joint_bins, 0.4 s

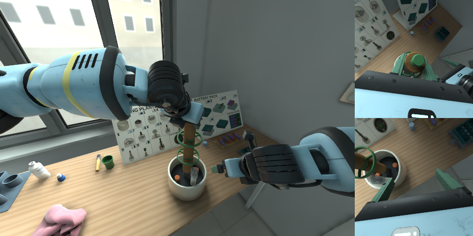R joints 137 50 -119 135 -122 66 87, 468 -191 185, 56 7 -83, 12 -99 0, 108. L joints 137 18 -94 101 -99 65 58, 533 -47 338, 52 -34 -78, -53 -85 2, 40. Torso joints 434. Base. Camera 189 0 568, 86 0 -52, 0 -100 0

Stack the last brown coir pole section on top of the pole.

128 128 128 128 128 128 128 250 128 128 128 128 127 128 129 135 128 128 128 128
